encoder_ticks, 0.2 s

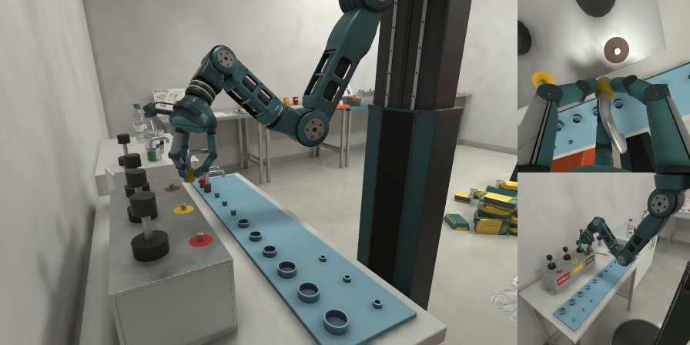R joints 9 20 113 26 -93 142, 537 -28 180, 17 -7 -98, -79 -61 -10, 18, tips 0 -16 152, 15 9 152, -15 9 152. Torso joints 698. Base. Camera 660 612 376, -40 -86 -31, -90 43 -4
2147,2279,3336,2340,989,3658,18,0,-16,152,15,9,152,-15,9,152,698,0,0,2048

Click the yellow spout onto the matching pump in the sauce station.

2057,2302,3317,2281,1013,3720,3,0,-2,145,-2,-3,142,0,-1,142,698,0,0,2048
